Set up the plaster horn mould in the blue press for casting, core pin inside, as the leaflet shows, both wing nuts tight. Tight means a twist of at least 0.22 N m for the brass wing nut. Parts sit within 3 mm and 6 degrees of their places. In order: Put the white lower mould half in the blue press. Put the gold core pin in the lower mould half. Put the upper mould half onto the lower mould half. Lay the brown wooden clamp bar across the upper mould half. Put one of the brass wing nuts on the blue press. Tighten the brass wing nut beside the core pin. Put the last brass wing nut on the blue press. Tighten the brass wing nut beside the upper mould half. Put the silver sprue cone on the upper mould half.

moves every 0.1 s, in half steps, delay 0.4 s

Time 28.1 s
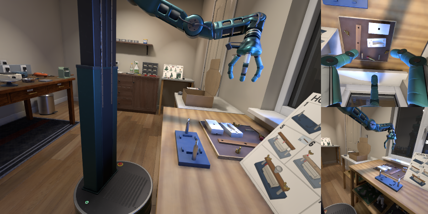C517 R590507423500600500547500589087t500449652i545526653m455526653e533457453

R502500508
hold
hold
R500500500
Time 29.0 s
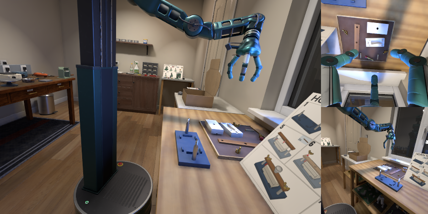C517 R590507425500600500546500589087t500449652i545526653m455526653e534457454

R500536500e500540500
R502546500e500542500
R500556500e500546500
R500554500e500546500
R500546500e500546500
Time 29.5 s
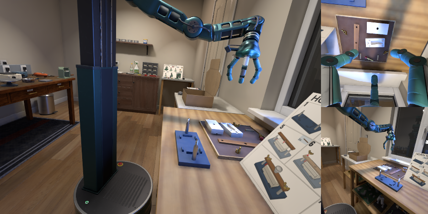C517 R590510425500600500546500589087t500449652i545526653m455526653e534459454

R500544500e500544500
R500542500e500542500
R500540500e500542500
R500540500e500544500
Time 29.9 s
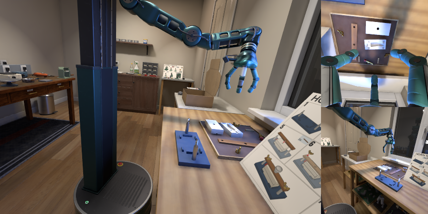C517 R590521425500600500546500589087t500449652i545526653m455526653e534469454

R500542500e500544500
R500546500e500544500
R500546500e500544500
R500540500e500544500
